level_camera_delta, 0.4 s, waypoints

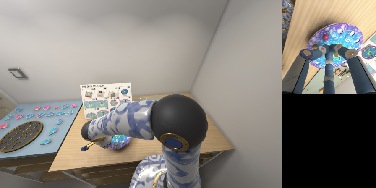R -198 576 262, -4 96 29, -12 -29 95, 0, tips 0 -6 147, 6 4 147, -6 4 147. Base. Camera 704, 0 64 77, 100 0 0

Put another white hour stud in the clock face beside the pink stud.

R555485565499513503526t500486499i512506499m489506499 B500500500
